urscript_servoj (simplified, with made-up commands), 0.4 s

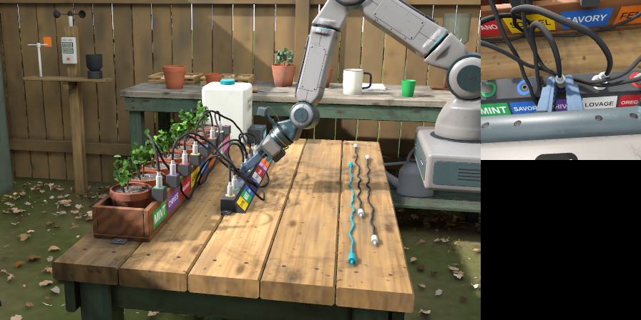R joints 6 50 13 119 13 -36 -18, 636 42 60, 72 2 -69, 4 -100 1, 12. Torso joints 600. Base. Camera 325 1576 487, 20 -95 -25, -98 -21 1
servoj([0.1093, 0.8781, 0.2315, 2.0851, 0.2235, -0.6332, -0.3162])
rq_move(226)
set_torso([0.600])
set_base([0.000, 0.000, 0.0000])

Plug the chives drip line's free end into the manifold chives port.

servoj([0.1045, 0.9250, 0.2230, 2.0543, 0.2227, -0.6172, -0.3190])
rq_move(255)
set_torso([0.599])
set_base([0.000, 0.000, -0.0002])
